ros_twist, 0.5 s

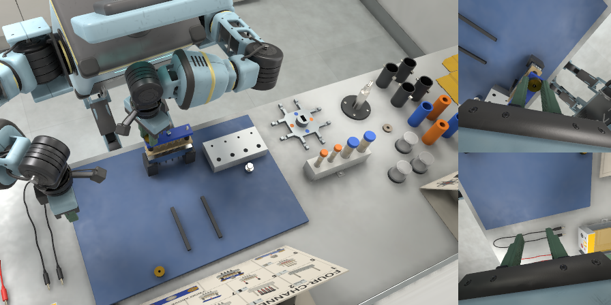R 485 -315 181, 0 0 -100, 100 -9 0, 42. L 384 -78 175, 0 0 -100, -96 -28 0, 24. Base. Camera 944 -278 1066, -41 34 -85, 50 86 11

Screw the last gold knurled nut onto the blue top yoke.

right_twist: {linear: {x: 0.001, y: 0.001, z: -0.001}, angular: {x: 0.00, y: 0.00, z: 0.00}}
right_gripper: {position: 0.039}
left_twist: {linear: {x: -0.001, y: 0.000, z: 0.003}, angular: {x: 0.00, y: 0.00, z: -0.01}}
left_gripper: {position: 0.038}
cmd_vel: {linear: {x: 0.000, y: 0.000}, angular: {z: 0.000}}
